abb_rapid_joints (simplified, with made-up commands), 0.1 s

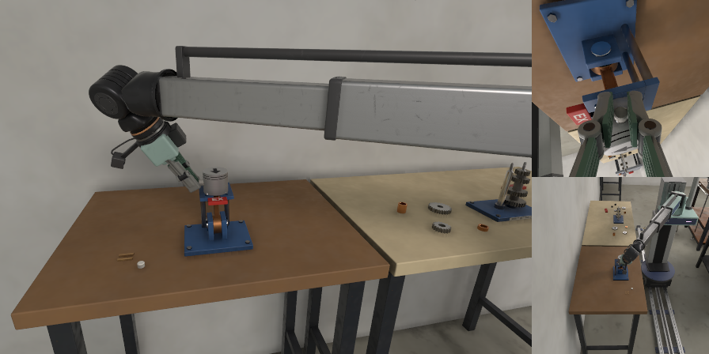R joints 31 90 239 242 -28 -109 149, 744 -531 150, -50 -21 -84, -1 -97 25, 13. Torso joints 699. Camera 741 123 399, -22 -91 -35, -97 23 3
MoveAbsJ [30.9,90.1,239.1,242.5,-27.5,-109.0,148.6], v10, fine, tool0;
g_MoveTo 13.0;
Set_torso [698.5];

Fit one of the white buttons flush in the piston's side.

MoveAbsJ [31.0,90.0,237.2,240.6,-27.6,-108.8,148.5], v80, fine, tool0;
g_MoveTo 9.2;
